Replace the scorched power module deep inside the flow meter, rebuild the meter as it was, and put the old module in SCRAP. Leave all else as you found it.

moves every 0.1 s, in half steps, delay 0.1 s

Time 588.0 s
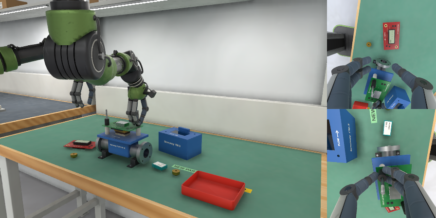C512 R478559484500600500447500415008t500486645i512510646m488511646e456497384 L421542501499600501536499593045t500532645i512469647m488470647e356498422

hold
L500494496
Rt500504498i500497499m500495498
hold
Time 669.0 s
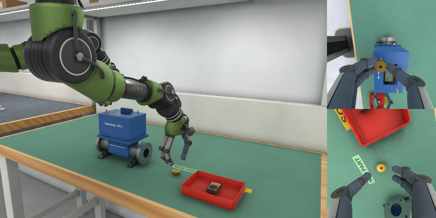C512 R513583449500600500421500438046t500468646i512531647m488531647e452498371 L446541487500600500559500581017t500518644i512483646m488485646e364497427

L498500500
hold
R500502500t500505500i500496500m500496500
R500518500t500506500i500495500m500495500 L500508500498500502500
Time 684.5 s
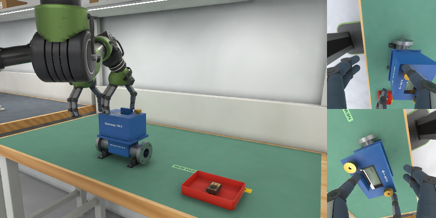C512 R462545476493600507427500432096t500443646i512557647m488557647e455498374 L432548477509599494559500581095t500557646i512444647m488444647e347498416

R535514490 L534498498
R531508479t500499499 L534498486
R523504470 L531498477
R520502466 L525498471
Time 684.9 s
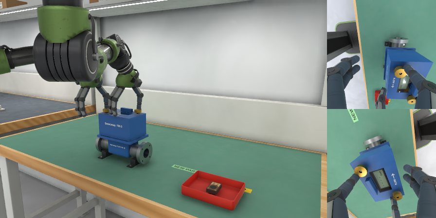C512 R468547478493599508427500431099t500440646i512557647m488557647e455498375 L437548479508599494558500582099t500560645i512444647m488444647e352498419

R510500461t500504501 L516498464
R499500460t500506501 L504498460t500494501
R482500460t500508501 L489500458t500493501
R467500468t500508501 L474500463t500492501
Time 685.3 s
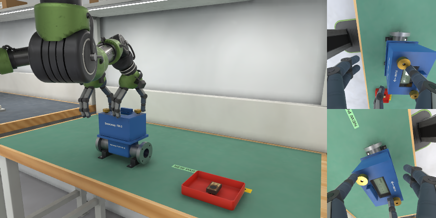C512 R471547473493599508427500432102t500438645i512557647m488557647e454498370 L442547475508599494559500581101t500562645i512444647m488444647e352498419

R454496483t500509501 L459500473t500492501
R448494500 L447502490t500493501
R455488523 L450500514
R471484539t500498500 L464500534t500501500
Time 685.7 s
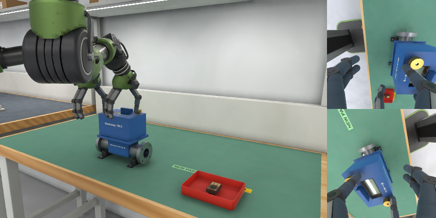C512 R464546469493599508427500432093t500446646i512557647m488557647e455498368 L435548470508599494559500581093t500554646i512444647m488444647e345497415

R495486548t500496500 L487500545t500504500
R513494544 L507500543
R531506528 L525500531
R539514510 L534498516
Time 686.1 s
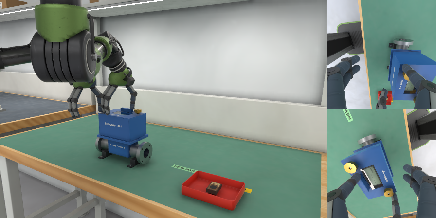C512 R462545476493600507427500432096t500444646i512557647m488557647e455498374 L432548477509599494559500581096t500557646i512444647m488444647e347498416

R535514492 L536498500
R528508481 L534498488t500502499
R519506478 L524498485
L516498486
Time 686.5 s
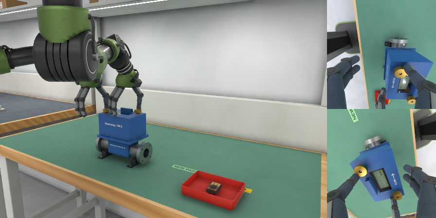C512 R468547478493599508427500431100t500440645i512557647m488557647e455498374 L438548479508599494558500582100t500561645i512444647m488444647e352498419

hold
Rt500505501 Lt500496501
Rt500506501 L499498492t500495501
Lt500494501
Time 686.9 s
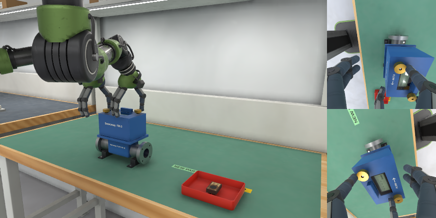C512 R470547476493599508427500431101t500438645i512557647m488557647e455498374 L440548478508599494558500581101t500562645i512444647m488444647e353498420

Rt500507502 Lt500493501
R501500488t500508502 L504500486t500492501
R504500478t500509502 L508500479
R504500468t500509501 L510500469t500491502
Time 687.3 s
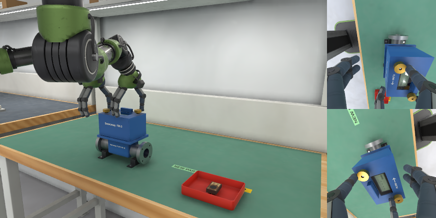C512 R470547477493599508427500431101t500439645i512557647m488557647e455498374 L440548478508599494558500581100t500561645i512444647m488444647e353498420

R499500460t500510501 L504498462t500490502
R485500458 L491498459
R470498462t500511501 L474500459t500490502
R454496479t500510501 L459500469t500491501
